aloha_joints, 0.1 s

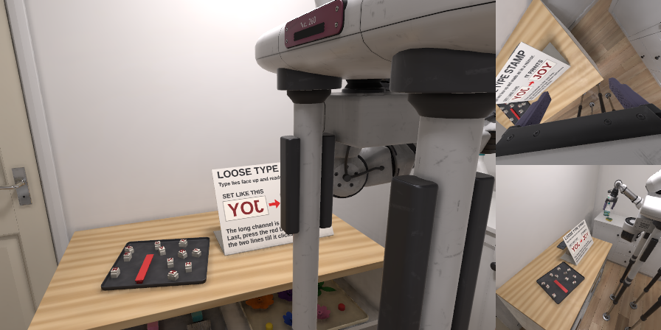R joints 107 99 -55 109 -66 109 40, 511 -304 1206, 16 5 -99, -46 -88 -12, 110. Torso joints 682. Base. Camera -359 401 1358, 93 -29 -25, -30 -95 -3
[1.863, 1.735, -0.958, 1.910, -1.154, 1.906, 0.699, 1.00, 0.682, 0.000, 0.000, 0.000]

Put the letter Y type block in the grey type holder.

[1.860, 1.735, -0.960, 1.909, -1.156, 1.904, 0.700, 1.00, 0.682, 0.000, 0.000, 0.000]
